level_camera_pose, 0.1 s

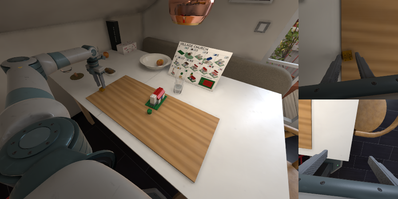R 471 244 11, 0 100 0, 78 0 -62, 128. L -372 522 709, 0 100 0, 88 0 -47, 44. Base. Head 38 43. Camera 575, 0 69 73, 100 0 0
R618561253500600500578500438128 L407630427500600500588500453044 B500500500 E500500

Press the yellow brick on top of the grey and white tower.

L406634427500600500589500454044
